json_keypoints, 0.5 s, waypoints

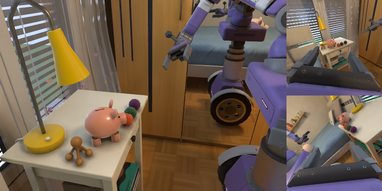R 451 -145 233, 11 96 -24, 82 -22 -52, 94. L 220 371 284, 89 -45 -7, -45 -83 -33, 94. Camera 393 712 516, 20 -86 -46, -97 -22 -2
{"right": {"points": [437.4, -260.6, 262.1, 403.7, -132.1, 263.1, 497.6, -157.6, 203.7]}, "left": {"points": [113.2, 425.4, 292.6, 194.6, 324.0, 265.6, 245.5, 419.0, 302.8]}}

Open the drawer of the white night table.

{"right": {"points": [453.8, -87.7, 170.0, 437.5, 33.0, 117.0, 504.4, -37.8, 57.8]}, "left": {"points": [113.1, 425.4, 292.8, 194.5, 323.9, 265.8, 245.4, 418.9, 302.9]}}
